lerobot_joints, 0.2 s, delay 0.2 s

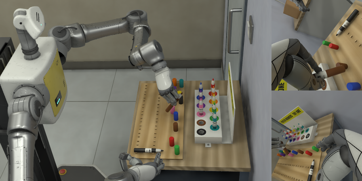R joints 11 72 -5 92 -51 68 -154, 521 -346 177, -27 91 -32, 93 16 -34, 104, tips 9 -10 133, 25 112 135, 6 113 135, -11 113 131. L joints 76 46 -66 120 61 -59 1, 623 -12 148, 44 7 -89, -10 99 3, 6, tips 16 -33 134, 17 -64 136, 7 -47 77, -10 -44 69. Torso joints 659. Base. Camera 708 -1314 1269, -14 77 -63, 99 10 -10
{"right_j1.pos": 11.3, "right_j2.pos": 71.6, "right_j3.pos": -5.0, "right_j4.pos": 92.2, "right_j5.pos": -51.0, "right_j6.pos": 67.5, "right_j7.pos": -154.2, "right_grip.pos": 100, "right_thumb_x.pos": 8.8, "right_thumb_y.pos": -10.0, "right_thumb_z.pos": 133.1, "right_index_x.pos": 24.9, "right_index_y.pos": 112.3, "right_index_z.pos": 134.9, "right_middle_x.pos": 6.5, "right_middle_y.pos": 112.7, "right_middle_z.pos": 135.3, "right_ring_x.pos": -11.4, "right_ring_y.pos": 113.1, "right_ring_z.pos": 131.3, "left_j1.pos": 76.4, "left_j2.pos": 46.3, "left_j3.pos": -66.2, "left_j4.pos": 120.1, "left_j5.pos": 60.8, "left_j6.pos": -59.3, "left_j7.pos": 1.4, "left_grip.pos": 6, "left_thumb_x.pos": 15.7, "left_thumb_y.pos": -33.3, "left_thumb_z.pos": 134.2, "left_index_x.pos": 17.1, "left_index_y.pos": -64.0, "left_index_z.pos": 135.7, "left_middle_x.pos": 6.7, "left_middle_y.pos": -47.3, "left_middle_z.pos": 77.1, "left_ring_x.pos": -10.4, "left_ring_y.pos": -44.2, "left_ring_z.pos": 68.5, "t1.pos": 659.1, "forward.pos": 0.0, "left.pos": 0.0, "turn_left.pos": 0.0}

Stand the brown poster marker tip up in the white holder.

{"right_j1.pos": 11.3, "right_j2.pos": 71.7, "right_j3.pos": -5.0, "right_j4.pos": 92.2, "right_j5.pos": -50.9, "right_j6.pos": 67.5, "right_j7.pos": -154.1, "right_grip.pos": 100, "right_thumb_x.pos": 8.8, "right_thumb_y.pos": -9.9, "right_thumb_z.pos": 133.1, "right_index_x.pos": 24.9, "right_index_y.pos": 112.2, "right_index_z.pos": 134.9, "right_middle_x.pos": 6.5, "right_middle_y.pos": 112.7, "right_middle_z.pos": 135.4, "right_ring_x.pos": -11.4, "right_ring_y.pos": 113.0, "right_ring_z.pos": 131.4, "left_j1.pos": 72.4, "left_j2.pos": 42.6, "left_j3.pos": -70.2, "left_j4.pos": 118.9, "left_j5.pos": 33.9, "left_j6.pos": -58.9, "left_j7.pos": 4.9, "left_grip.pos": 0, "left_thumb_x.pos": 15.9, "left_thumb_y.pos": -35.5, "left_thumb_z.pos": 134.2, "left_index_x.pos": 17.5, "left_index_y.pos": -61.0, "left_index_z.pos": 135.2, "left_middle_x.pos": 6.7, "left_middle_y.pos": -47.2, "left_middle_z.pos": 77.0, "left_ring_x.pos": -10.4, "left_ring_y.pos": -44.3, "left_ring_z.pos": 68.5, "t1.pos": 658.4, "forward.pos": 0.0, "left.pos": 0.0, "turn_left.pos": 0.0}
